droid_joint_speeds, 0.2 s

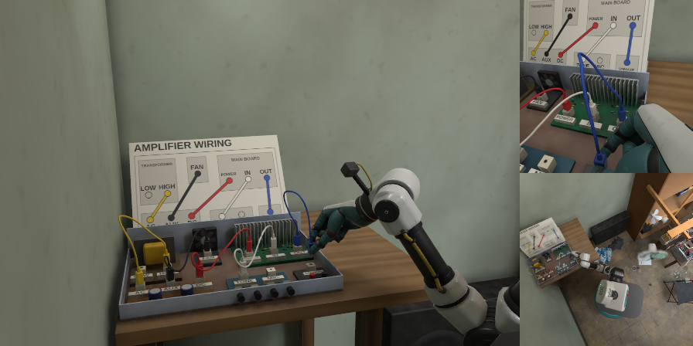R joints 29 13 131 5 -96 66, 546 -264 75, 47 43 -77, 67 -74 0, 1, tips 16 35 124, 16 58 125, 6 45 63, -10 43 56, -22 42 50. Torso joints 188. Base. Camera 212 558 440, 48 -85 -22, -87 -49 -2

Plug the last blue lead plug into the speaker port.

[-0.01, -0.03, 0.00, -0.03, 0.01, -0.02, 1.00, 0.000, 0.000, 0.000, 0.000, 0.000, 0.000, 0.000, 0.000, 0.000, 0.000, 0.000, 0.000, 0.000, 0.000, 0.000, 0.000, 0.000, 0.000, 0.00]
